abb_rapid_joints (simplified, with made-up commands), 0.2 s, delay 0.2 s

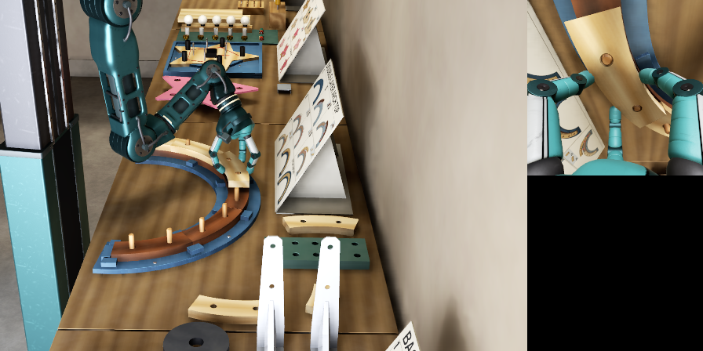R joints -52 0 122 -44 -107 -112, 326 186 915, 7 4 -100, -83 55 -4, 64, tips 0 -39 152, 38 22 152, -33 19 152. Torso joints 743. Base. Camera 635 -1575 1788, -12 88 -45, 99 15 2
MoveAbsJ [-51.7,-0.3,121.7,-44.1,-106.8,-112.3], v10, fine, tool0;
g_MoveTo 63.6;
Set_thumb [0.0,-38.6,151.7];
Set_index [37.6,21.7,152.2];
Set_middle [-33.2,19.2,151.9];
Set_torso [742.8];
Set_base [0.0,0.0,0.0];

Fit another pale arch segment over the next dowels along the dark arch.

MoveAbsJ [-51.8,-1.0,119.9,-43.6,-105.0,-110.4], v40, fine, tool0;
g_MoveTo 48.5;
Set_thumb [1.0,-35.3,150.9];
Set_index [26.6,11.7,149.2];
Set_middle [-26.1,21.1,150.9];
Set_base [-0.1,0.0,0.0];
